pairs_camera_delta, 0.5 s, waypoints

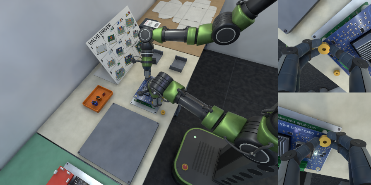R 47 -96 952, 5 58 81, 7 -81 58, 15, tips 0 -18 145, 12 13 146, -12 16 147. L 77 48 846, 5 60 80, -29 -76 58, 15, tips 0 17 145, 12 -14 146, -12 -16 146. Base. Camera 766, -5 -58 -81

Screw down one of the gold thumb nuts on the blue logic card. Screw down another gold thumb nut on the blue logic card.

R: position x=+0 y=-2 z=+0 rotation rx=+3.2 ry=+37.7 rz=+52.6 grip=-15 thumb thumb_x=+0 thumb_y=+16 thumb_z=-7 index index_x=+0 index_y=-10 index_z=-4 middle middle_x=+0 middle_y=-13 middle_z=-6 | L: position x=+3 y=+0 z=+0 rotation rx=+3.7 ry=+41.5 rz=+57.1 grip=-15 thumb thumb_x=+0 thumb_y=-17 thumb_z=-7 index index_x=+0 index_y=+10 index_z=-4 middle middle_x=+0 middle_y=+11 middle_z=-4 | base forward=+0 left=+0 turn_left=+0.0
